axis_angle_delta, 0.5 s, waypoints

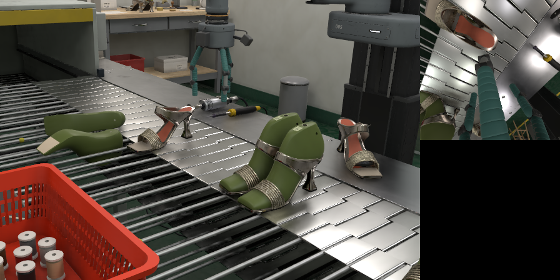R 578 -109 141, -1 1 -100, -26 -97 -1, 103. Camera 1423 945 485, -58 -74 -34, -79 61 3

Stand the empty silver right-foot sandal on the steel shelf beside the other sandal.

position: 6.3 -7.3 0.4; rotation: -0.02 -0.03 -1.00 12.0
